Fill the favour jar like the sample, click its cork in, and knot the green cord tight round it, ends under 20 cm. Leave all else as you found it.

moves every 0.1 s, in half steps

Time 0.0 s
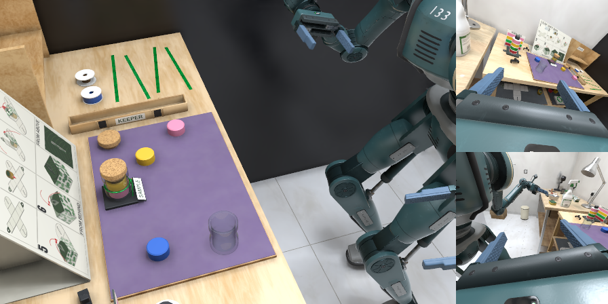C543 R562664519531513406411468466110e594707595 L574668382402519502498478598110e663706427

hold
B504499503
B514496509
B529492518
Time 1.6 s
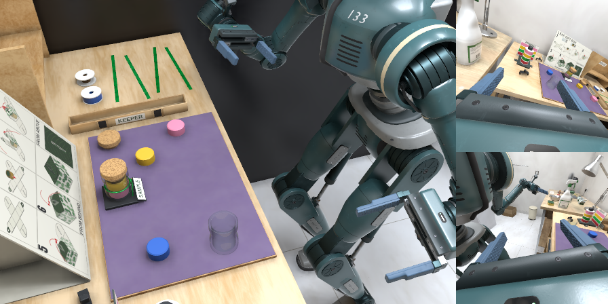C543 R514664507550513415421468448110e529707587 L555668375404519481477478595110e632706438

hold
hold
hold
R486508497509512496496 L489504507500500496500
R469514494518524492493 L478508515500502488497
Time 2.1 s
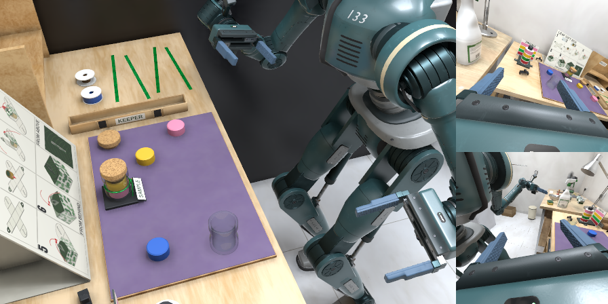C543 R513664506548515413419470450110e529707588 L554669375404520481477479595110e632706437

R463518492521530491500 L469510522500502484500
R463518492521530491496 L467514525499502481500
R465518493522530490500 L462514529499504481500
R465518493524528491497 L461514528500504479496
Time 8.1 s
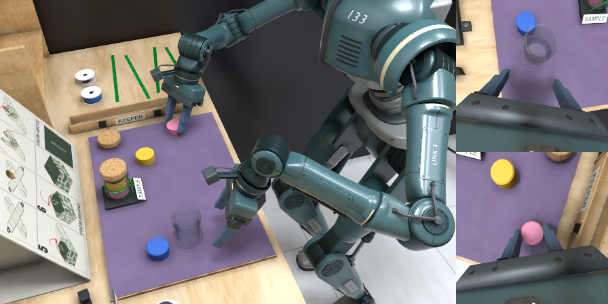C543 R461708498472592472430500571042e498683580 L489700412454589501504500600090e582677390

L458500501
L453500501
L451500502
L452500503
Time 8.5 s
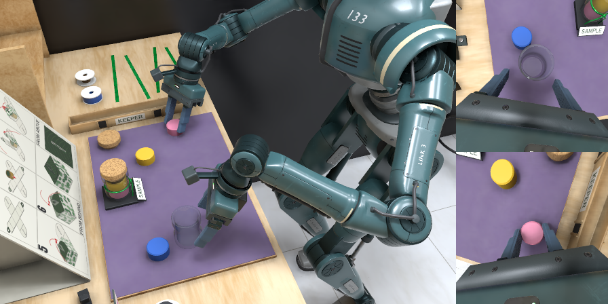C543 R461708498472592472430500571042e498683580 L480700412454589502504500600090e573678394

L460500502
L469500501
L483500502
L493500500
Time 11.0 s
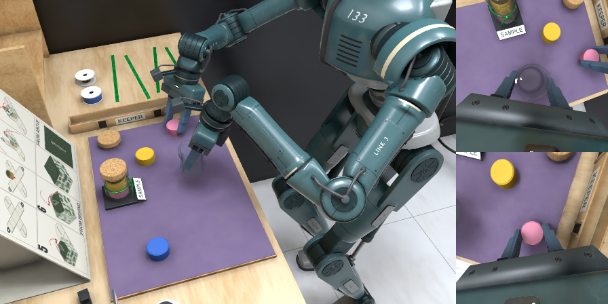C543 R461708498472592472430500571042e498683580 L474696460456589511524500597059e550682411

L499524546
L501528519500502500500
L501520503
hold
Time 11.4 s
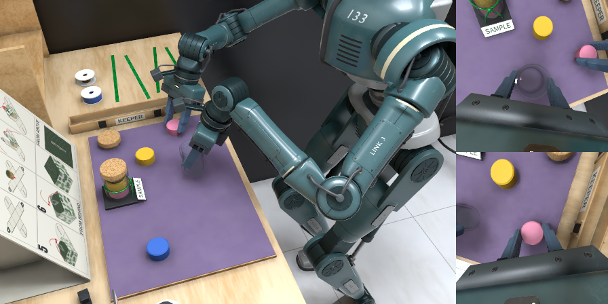C543 R461708498472592472430500571042e498683580 L474700464456589512526500597059e549684413

hold
L500502500500500500524
hold
hold
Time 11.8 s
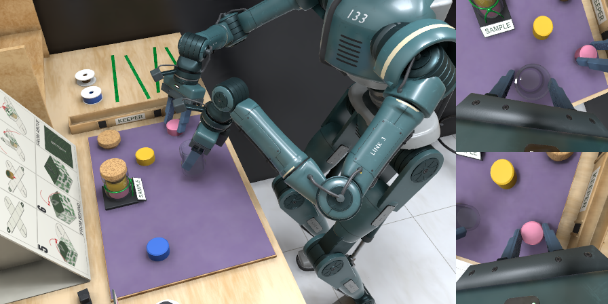C543 R461708498472592472430500571042e498683580 L474701464456589512526500597074e550684413

hold
hold
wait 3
L503496499
L512476495
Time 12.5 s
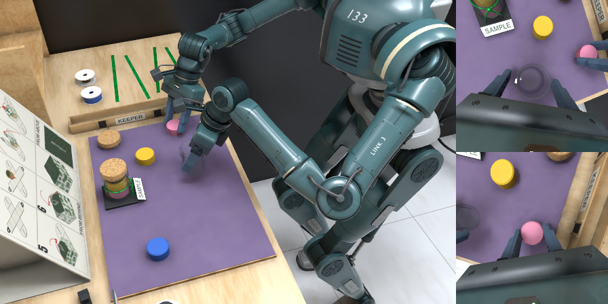C543 R461708498472592472430500571042e498683580 L474700464456589512526500597083e550684413

L523452492500500500497
L534426485
L540412479501502503494e499454462
L543404469503506506500e509442448
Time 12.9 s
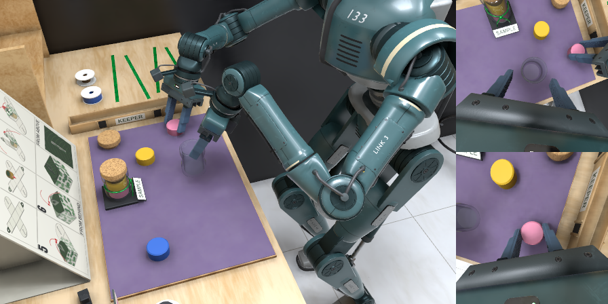C543 R461708498472592472430500571042e498683580 L480686461455588512526500596074e549678408

L544402463506510510493e524436438
L543400458506512510500e531442442
R501496498 L542400455505512512493e537444447
R502476497 L542400455506512513500e540448454
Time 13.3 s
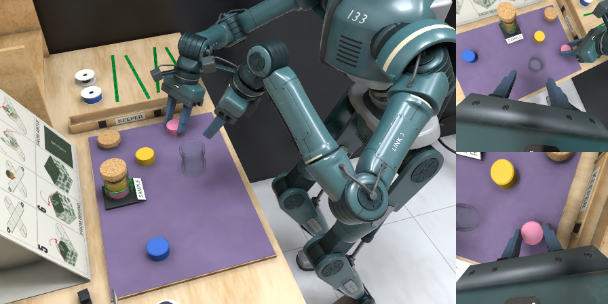C543 R461707498472592472430500571042e498683580 L490666452449584519534499594060e555666396

R507452492500498500500 L544400456507512511493e541448457
R520436477500492500500 L544400456506510510500e537450464
R535434460500486500500 L544400456505510512493e539448469
R549442443500482500500 L544402456505512512500e538452474
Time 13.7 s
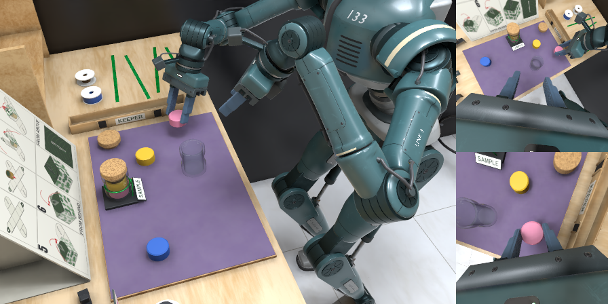C543 R465696493473592471426500567042e495678575 L499645443444579526541499591046e564655388

R557452433500480500500e483474444 L542402455506512513493e542452476
R557458433500478500500e482468446 L542402455506510513500e540452479
R552460438500478500500e479456456 L544402456505510512495e543448481
R546468448500482500500e485464462 L542406459506510510500e533454487
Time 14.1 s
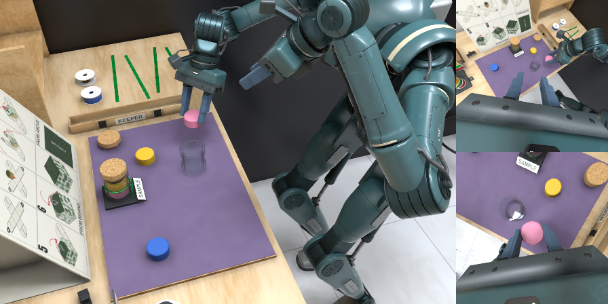C543 R476686480478592467417500555042e491671564 L508624434440572534549500587034e573645384

R535476460500488500500e491474467 L538414462506510510496e526458492
R519488479 L530432469504508509500e518466497
L523448476501506505500e516476496
R500500500 L511472488501504503500e511486497
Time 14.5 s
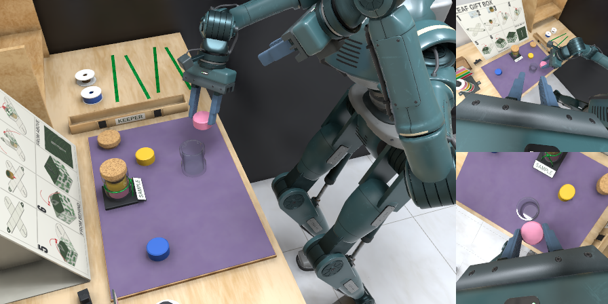C543 R481683474480592466414500551042e490668559 L515609427438567540554500584030e577637382

R499502502500498500500
R500502500
hold
R498500496 L500500500
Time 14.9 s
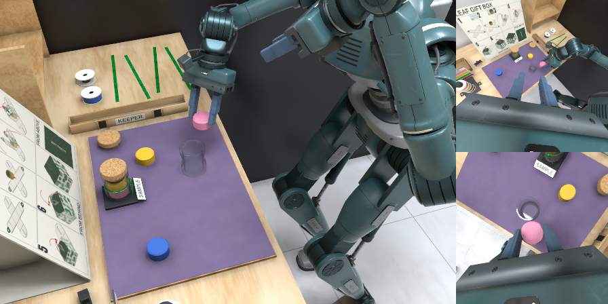C543 R481683474480592466413500550042e490668559 L515608426438567540554500584030e578637382

R488504477
R477508457
R472514445
R473520447
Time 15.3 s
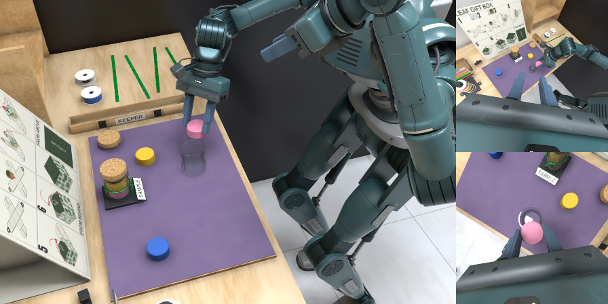C543 R477685467480592466413500550042e490666553 L515607426438567540554500584030e578637382

R480524466
R492524486
R499524497
R500522500
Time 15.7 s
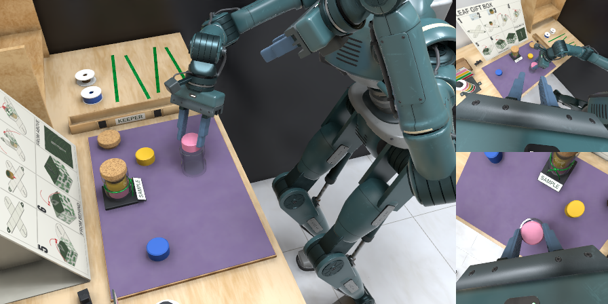C543 R475690462480592466413500550042e491667550 L515607426438567540554500584030e578637382

R500516500
hold
hold
hold
R500498500500500500520
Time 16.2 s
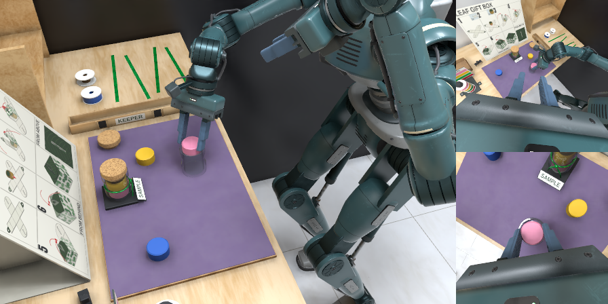C543 R475692462480592466413500550042e492668551 L515607426438567540554500584030e578637382

hold
hold
hold
hold
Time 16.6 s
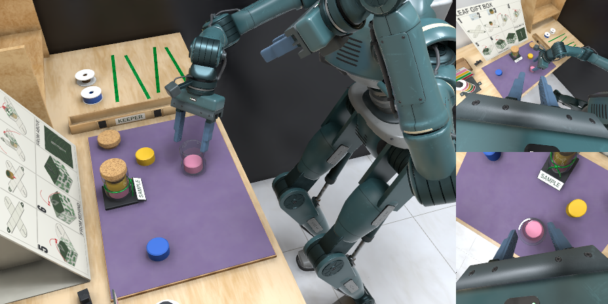C543 R475692462480592466413500550062e492668551 L515607426438567540554500584030e578637382

hold
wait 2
R496486502
R492462507
R471456518497506501500
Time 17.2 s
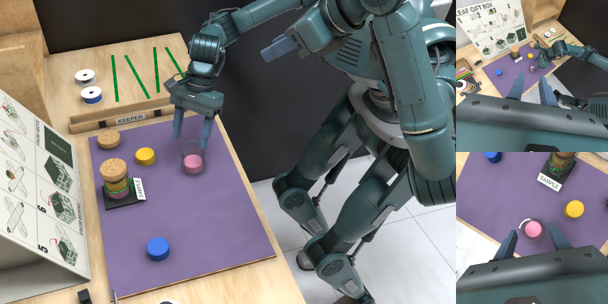C543 R474688463480592466413500550062e491666551 L515607426438567540554500584030e578637382

R441476535496514502500e491494525
R418502547494520503500e494508538
R413518551494520503500
R422522547495518504500
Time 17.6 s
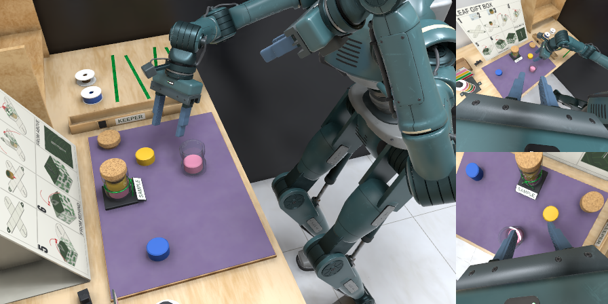C543 R459687471474590465420500560062e489666558 L515607426438567540554500584030e577637382

R436520539495514504500 L500500500
R456512525496508502500
R480506511499504502500
hold
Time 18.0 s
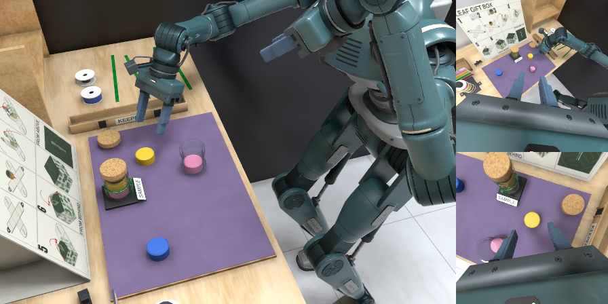C543 R449690477470589465424500565062e489667562 L515607427438567540554500584030e577637382

hold
hold
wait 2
R503500499
hold
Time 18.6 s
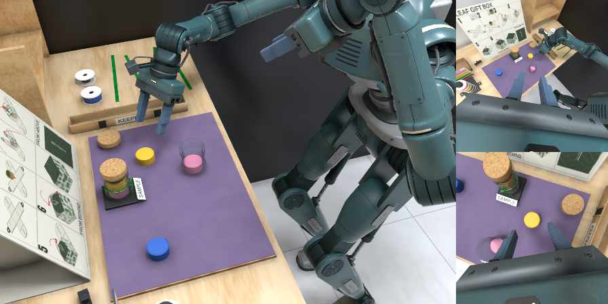C543 R450690477470589465424500566062e489667562 L515607426438567540554500584030e577637382

hold
hold
R488522489
R477544475
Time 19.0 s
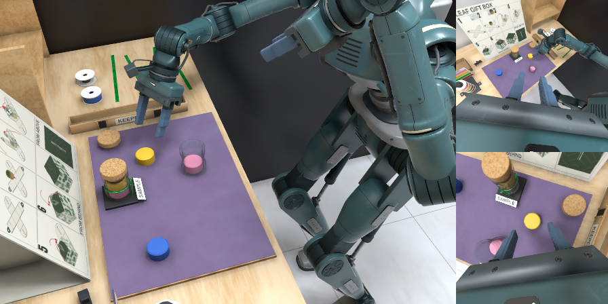C543 R448693475470589465425500566062e489668561 L515607427438567540554500584030e577637382

R476564470
R478566474
R486560485
R494544494
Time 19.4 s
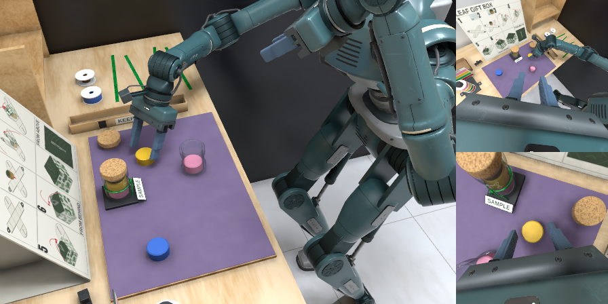C543 R445706471470589465424500566062e491671557 L515607426438567540554500584030e577637382

R500524500
hold
hold
R500500500500500500476
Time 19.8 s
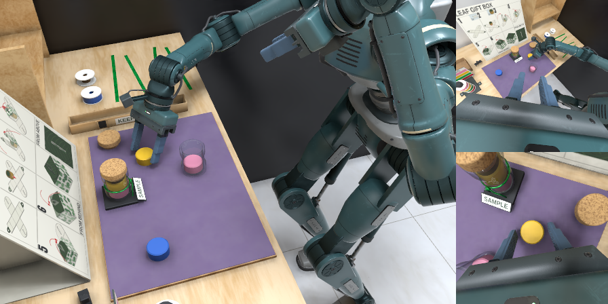C543 R445708471470589465424500565061e492672557 L515607426438567540554500584030e577637382

hold
hold
hold
hold
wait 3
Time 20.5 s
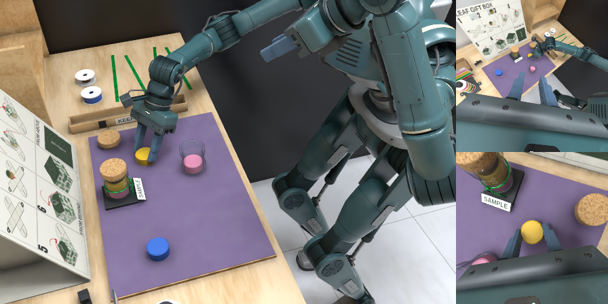C543 R445708471470589465424500565042e492672557 L515607426438567540554500584030e577637382

R502472501
R504444500
R513418501500498500500
R525410501500496500500
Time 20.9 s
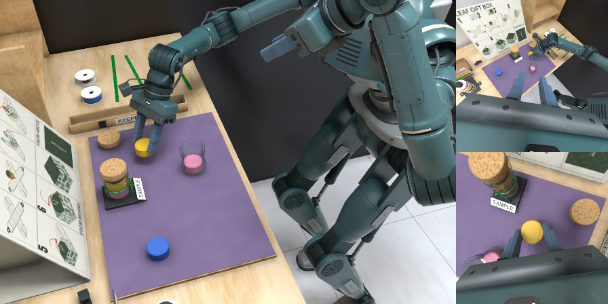C543 R446698471470589465424500565042e490668557 L515607426438567540554500584030e577637382

R542408503500494500500e490474501
R562422505500492500500
R581450507501488498500
R595476508501484498500
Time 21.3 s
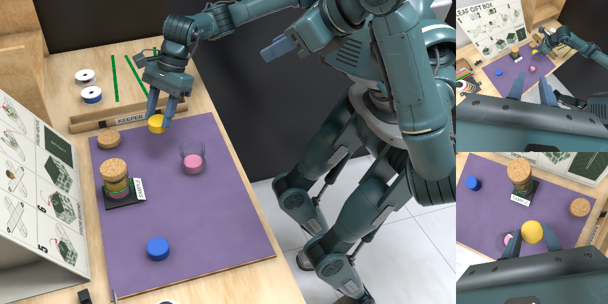C543 R458682472472589463420500560042e489664558 L515607426438567540554500584030e577637382

R602496508501484498500
R597508507500486500500
R582514506500488500500
R563516504501490498500
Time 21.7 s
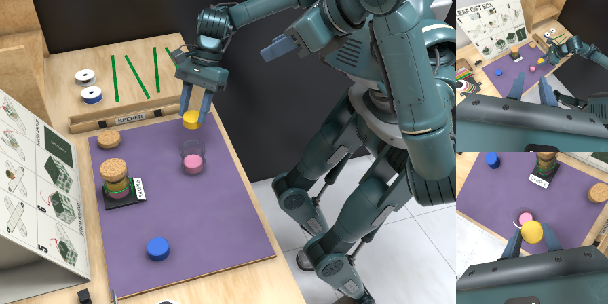C543 R477682474475588460415499552042e490668562 L515607426438567540554500584030e577637382

R535512504501494498500
hold
hold
hold
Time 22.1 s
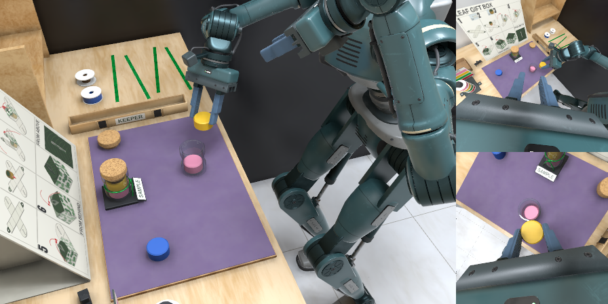C543 R482683474477589460413500550042e490670562 L515607427438567540554500584030e577637382

R501500498
R499500495
R488504477
R474510457
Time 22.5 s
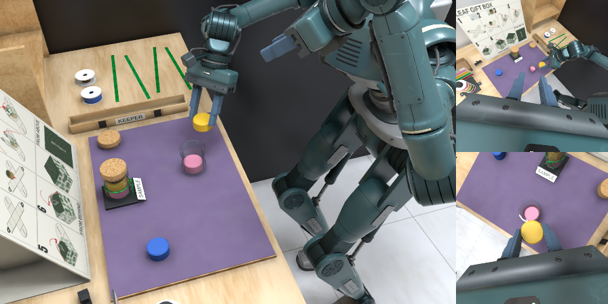C543 R481683472477589460413500550042e490669561 L515607427438567540554500584030e577637382

R469516445
R470520448
R480522466
R492524486
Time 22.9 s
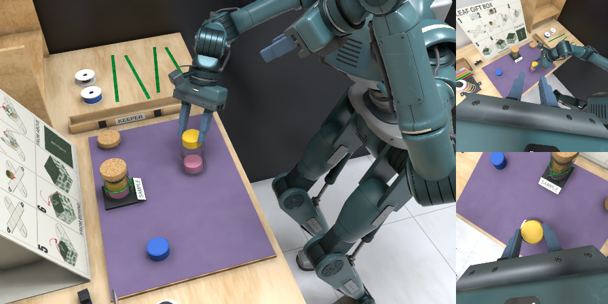C543 R475688462477589460413500550042e491668553 L515607426438567540554500584030e577637382

R499524497
R500522500
R500514500
hold
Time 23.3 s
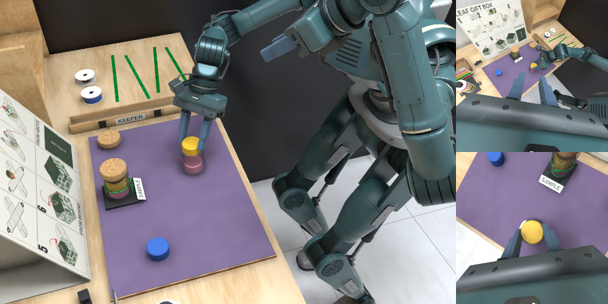C543 R475692462477589460413500550042e492670554 L515607426438567540554500584030e577637382

hold
hold
R500500500500500500521
hold
hold
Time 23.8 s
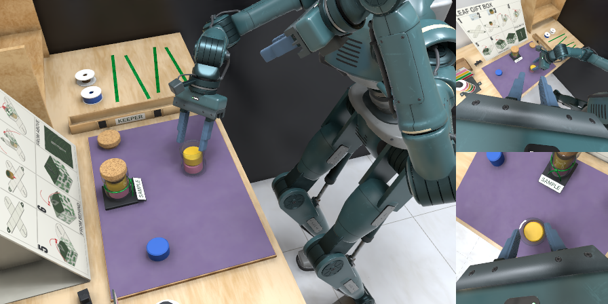C543 R475692462477589460413500550054e492670554 L515607426438567540554500584030e577637382

hold
hold
hold
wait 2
R496486502
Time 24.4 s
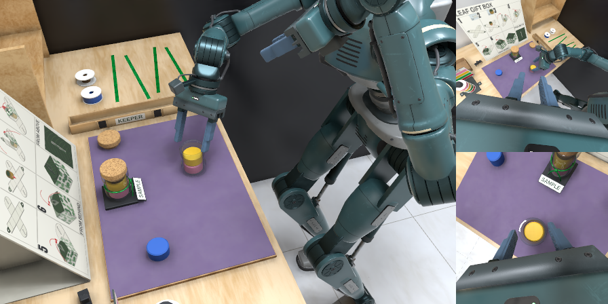C543 R475692462477589460413500550063e492670554 L515607426438567540554500584030e577637382

R493462505
R473452515500504500503e493482500
R445462531500512500500e492484514
R420484547499518502500
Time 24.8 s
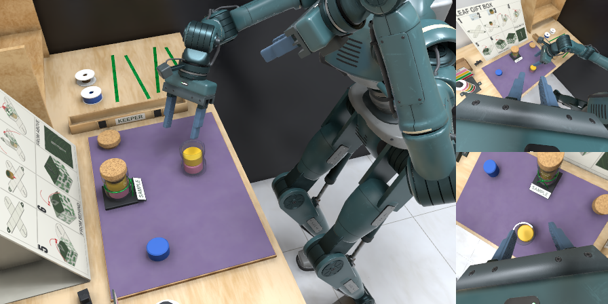C543 R467684467475589461416500554066e490667554 L515607426438567540554500584030e577637382

R410500552497520501500
R407510553497520501503
R407512553499518502500
R407512553499518502503
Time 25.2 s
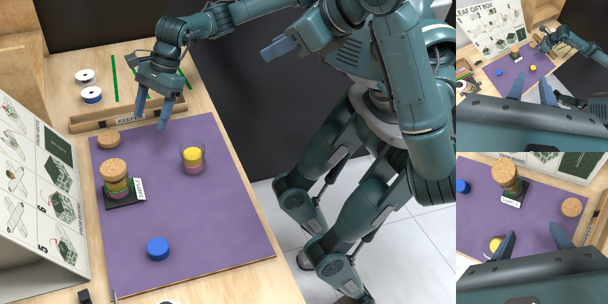C543 R447686477469588464424500565072e489666562 L515607426438567540554500584030e577637382

R407512553499520502500
R410514552499520502500
R413512551499518502500
R423510546498516503503
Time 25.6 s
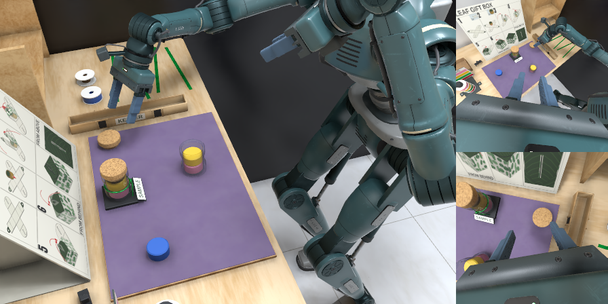C543 R429689488464588468434500575075e488663565 L515607426438567540554500584030e577637382

R438508536498514503500
R458506524499510502500
R481502510
hold
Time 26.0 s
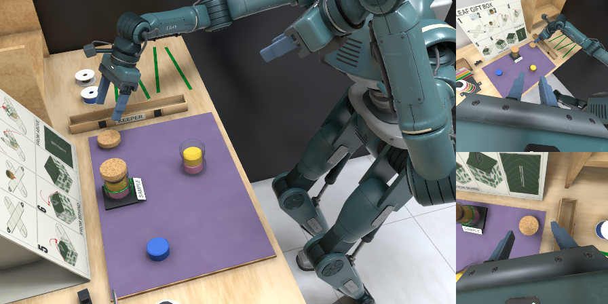C543 R421690492461587469438500579075e487662566 L515607426438567540554500584030e577637382

hold
R500500500
R497512494
R494534483
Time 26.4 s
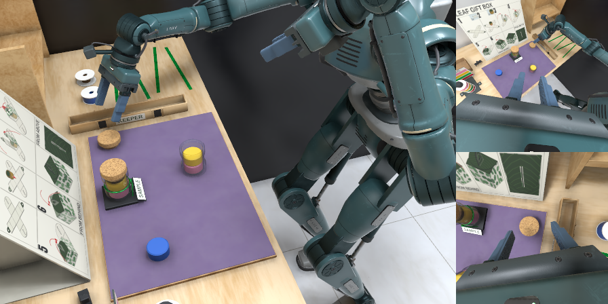C543 R421691491461587469438500579075e488662565 L515607427438567540554500584030e577637382

R493556473
R490570473
R492566482
R498554492
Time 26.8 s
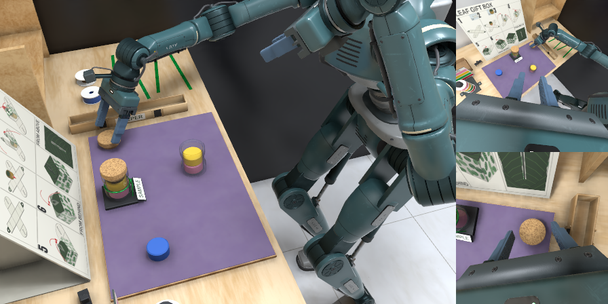C543 R419705487461587470438500579075e489666560 L515607426438567540554500584030e577637382

R499532497
R500514500
hold
hold
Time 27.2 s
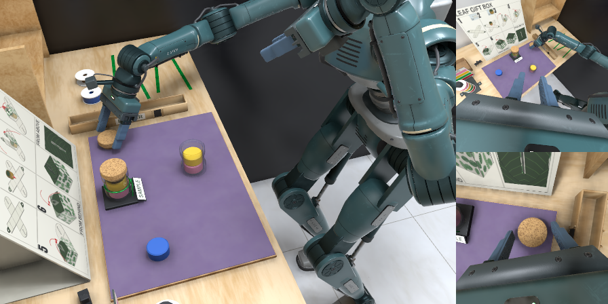C543 R419708486461587469438500579075e490668559 L515607426438567540554500584030e577637382

R499500502500500500460
R500500500500500500460
R500500500500500500460
R500500500500500500460
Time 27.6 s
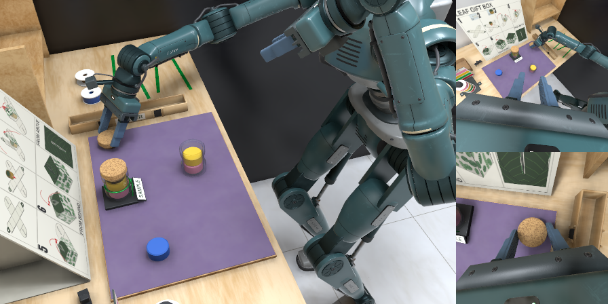C543 R419708486461587469438500579055e490668559 L515607426438567540554500584030e577637382

R500500500500500500490
R500500500500500500490
R500500500500500500490
R500500500500500500490
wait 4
R505470499
R518444497500498500500
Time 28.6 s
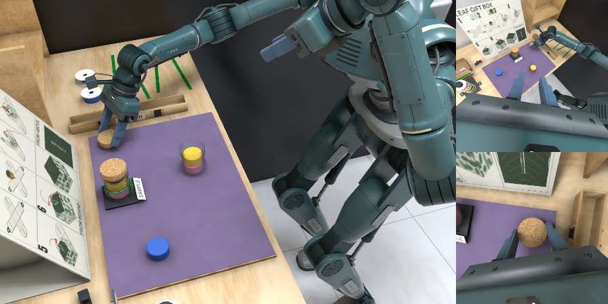C543 R420706486461587470438500579054e490667560 L515607426438567540554500584030e577637382

R549436491500492500500e496496519
R578448485500486500500
R598460482500482500500
R608472481501480498500
